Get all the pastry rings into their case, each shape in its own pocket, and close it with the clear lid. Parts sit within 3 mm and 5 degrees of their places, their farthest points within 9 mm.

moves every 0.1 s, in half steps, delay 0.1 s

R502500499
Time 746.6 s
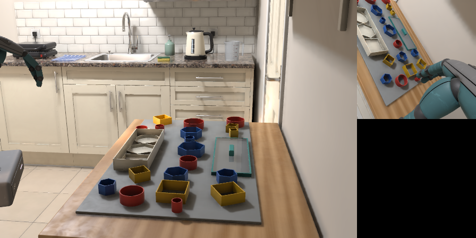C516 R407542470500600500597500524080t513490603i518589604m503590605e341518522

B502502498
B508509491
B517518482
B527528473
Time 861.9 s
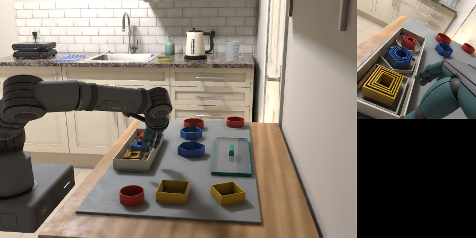C516 R478603520468594512534500594074t512496605i518583605m503583605e415549459

R599498407492550481500
R599498407490550481500
R599498409488552483500
R599498409486552484500
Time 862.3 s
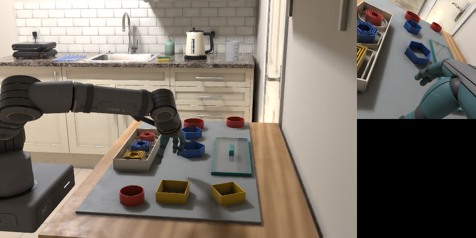C516 R493603506480597514557500582074t512496605i518583605m503583605e414549458

R599498409486550486500
R599498409486550486500
R599500409484550488500
R600500411484550488500
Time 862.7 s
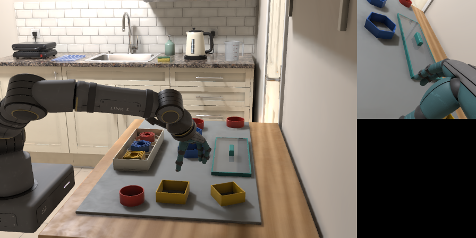C516 R509603492491599511577500564074t512496605i518583605m503583605e417549460

R596500415483548490500
R591502420483546490500
R576506434485540492500
R558512450487532494500
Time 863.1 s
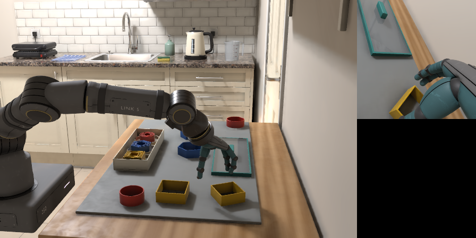C516 R525603477498600503591500540074t512496605i518583605m503583605e425552466

R536512469
hold
hold
R502500500
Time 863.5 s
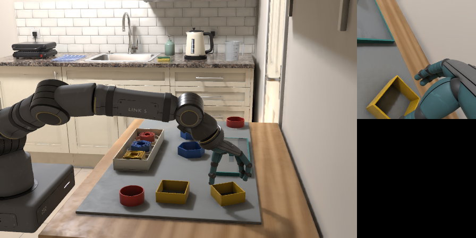C516 R529605473500600500595500533074t512496605i518583605m503583605e428554468

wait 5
R498500500
hold
hold
hold
R500512500
R500524500
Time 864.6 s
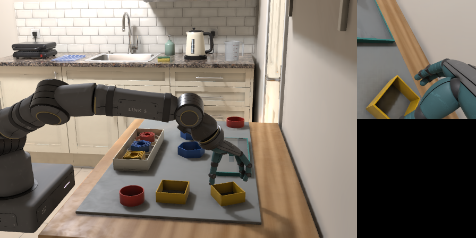C516 R529605474500600500595500533074t512496605i518583605m503583605e427553468

R500536500
R500538500
R500534500
R500524500
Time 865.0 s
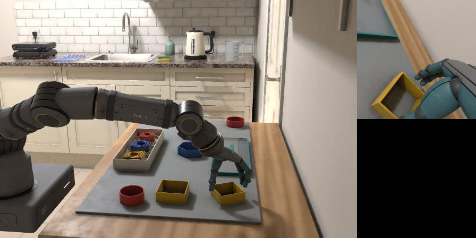C516 R529610474500600500595500533074t512496605i518583605m503583605e428555468

R500514500
hold
hold
hold
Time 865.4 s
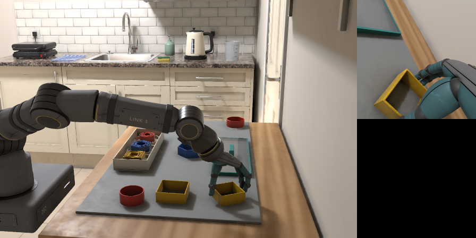C516 R529612474500600500595500533074t512496605i518583605m503583605e428555467

hold
Rt500504500i500495500m500495500
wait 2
Rt500503500i500496500m500496500
Rt500503500
Ri500498500m500499500
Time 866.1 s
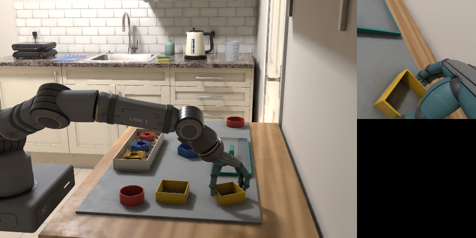C516 R529612474500600500595500533063t513501605i518576605m503577605e428556467

R498500500t500507500i500496500m500498499
Rt500508501m500498500
R500486500t500508500i500495500m500497499
R500462500t500508500i500494500m500496500
R491436507500494500500e488482500
R471418524500482500500
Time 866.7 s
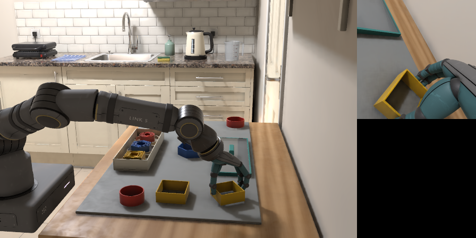C516 R529610474500600500595500533061t513502605i518575605m503576605e427554468

R445424545500468500500m500497500
R420448569500458500500
R402472585500450500500
R391488594500448500500
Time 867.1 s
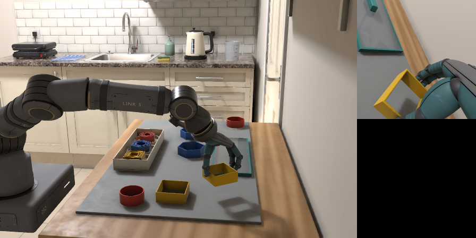C516 R523600479500600500590500544061t512502604i518575605m503576605e423549466

R387496597500446502500
R385500599500446502500
R385502599500446502500
R385502599502446502500e449484482
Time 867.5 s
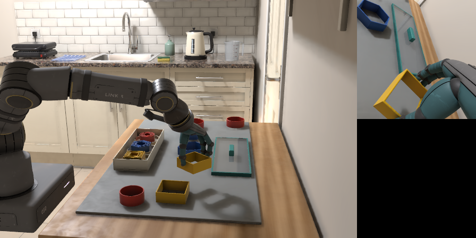C516 R507598493501600499575500566061t512502604i518575605m503576605e412542463

R385500599502446502500e456488483
R385500599502446502500e462494483
R385500597500446502500
R385500597500446502500
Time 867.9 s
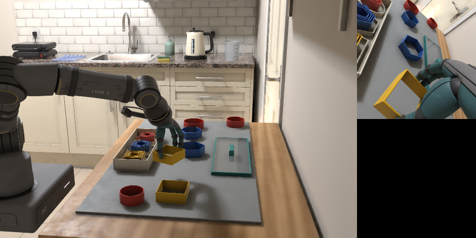C516 R490598508501600500554500584061t512502604i518575605m503576605e405539461

R391502594500448502500
R398504587500452502500
R415510575502458502500
R435518557502466500500t501509500i499495500
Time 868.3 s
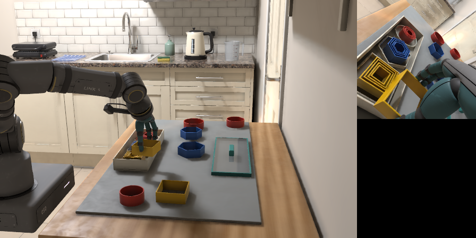C516 R471599524500600499526501597061t512502604i518575605m503576605e401538459

R456520538502476500500
hold
Rt501508501i500496501
R496502502500498502500t501506501m500498500
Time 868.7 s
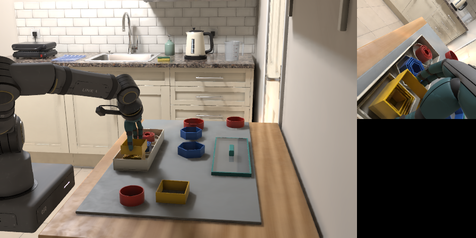C516 R464601531501600500513500599061t513502604i517575605m503576605e402539459

Rt500505500i500497500
Rt500507500i500495500
Rt500508500m500497500
R502500500t500510500i500494500m500496500
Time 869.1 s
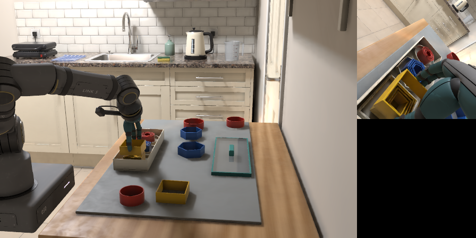C516 R464602531500600500513500599061t513502604i518576605m503576605e402539459

R504502500502498504500
R504508501
R504516501502498504500t500508500
R502526500t499507501i500495501m500497500
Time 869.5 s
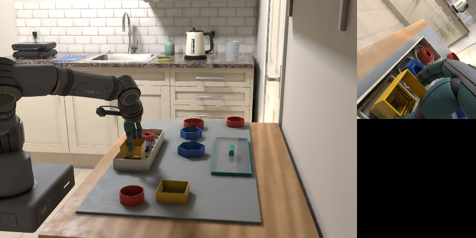C516 R464602531499600501512500599061t513502604i518575605m503576605e403540459

R502532500i500496500
R500536498t499506501i500497500m500498500
R500536500t500509500i500495500m500497500
R500532498t501510500
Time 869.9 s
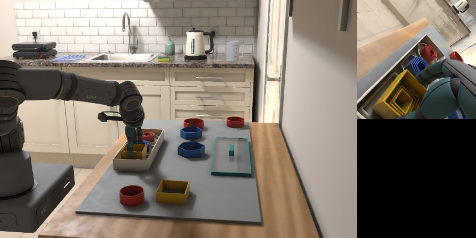C516 R465606531498600501512499599061t512501605i518575605m503575605e405541458

R502524500
R502516500i500494500
Rt500509500
hold
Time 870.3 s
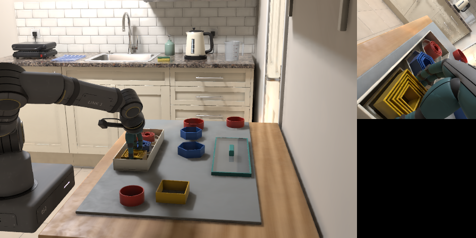C516 R465611531498600501512499599061t513502605i518575605m503576605e406542458

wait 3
Rt500504500i500497500m500498500
Rt500500501i500499500m500499500
R500500498t500499500i500501500m500501500
Rt500499500i500502500m500502500
Rt500498500i500503500m500503500
R500498498t500497500i500503500m500504500
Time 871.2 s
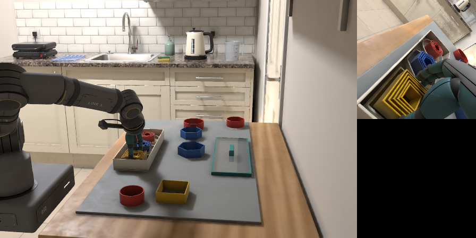C516 R465611531498600501512499599064t513500604i518577605m503577605e406542458

R500496498t500497500i500505500m500504500
R500488498
R502468498i500502500
R507448489
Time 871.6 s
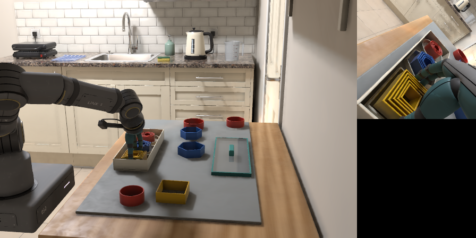C516 R465610531498600501512499599072t513497604i518582605m503581605e406542458

R525448457500502500500
R544462420
R562480387500504500500
R573492372
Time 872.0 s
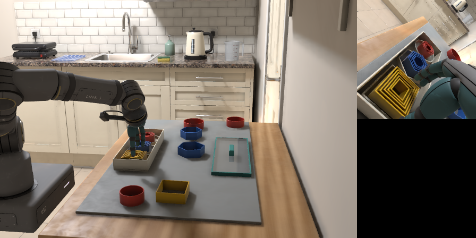C516 R468603524498600501513499599072t513497604i518582605m503581605e404542457

R576498365498504498500
R578500363
R577500361498504498500
R576500364
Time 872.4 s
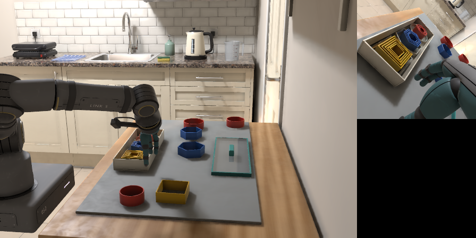C516 R481603502499600501514499599072t513497604i518582605m503581605e406549453

R572500370498504498500
R566502381
R552508403
R539512427498502498500
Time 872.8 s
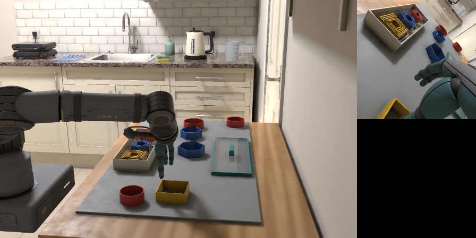C516 R492603483499600500516500599072t513497604i518582605m503581605e413555453

R525512457
hold
hold
hold
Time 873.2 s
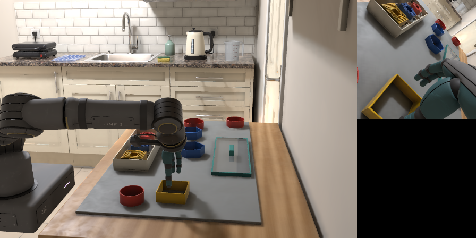C516 R495605477500600500517500599072t513497604i518582605m503581605e415557453

hold
Rt500498500i500502500m500503500
R500500498t500493499i500507499m500508500
R502502498i500506500e501510496
Ri500505499
R502504500
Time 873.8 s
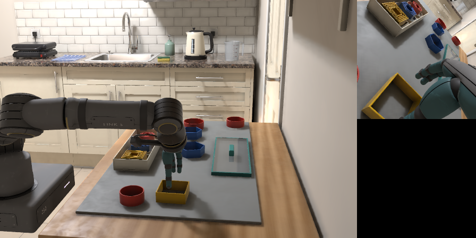C516 R495605477500600500517500599080t513491604i518588605m503587606e415557453

R502504500
R500514500
R500522500
R500530500
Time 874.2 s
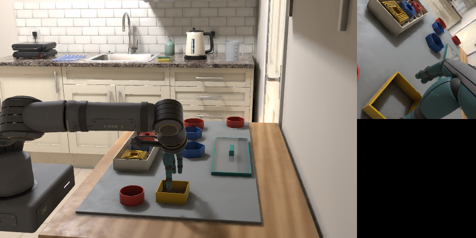C516 R495606477500600500517500599080t513490603i518586605m503589605e416559453

R500534500
R500530500
R500522500
hold
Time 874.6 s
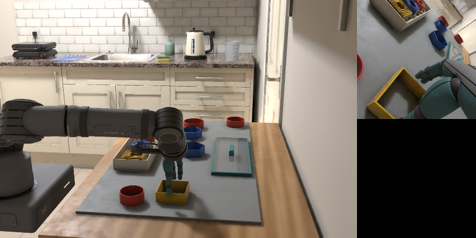C516 R495610477500600500517500599080t513490603i518586605m503589605e416560452

R500506500
hold
hold
hold
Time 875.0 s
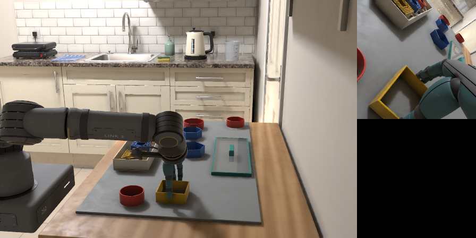C516 R495612477500600500517500599080t513490603i518586605m503589605e416561452

Rt500502501i500499500m501498500
Rt500508501i500496500m501496500
Rt500506501i500497500m500495500
Ri500500499m500495500
Rt500499500i500506498m500495500
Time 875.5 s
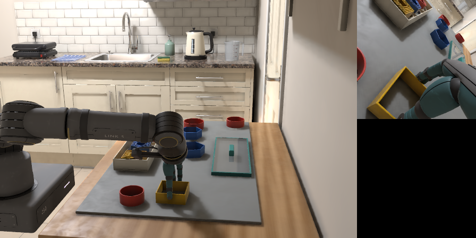C516 R495612477500600500517500599078t513493603i518581607m504585605e416561452

Rm500495500
Rt500503501i500503499m500501500
Rt500508502i500498500m500499500
R500496500t500509503i500497501
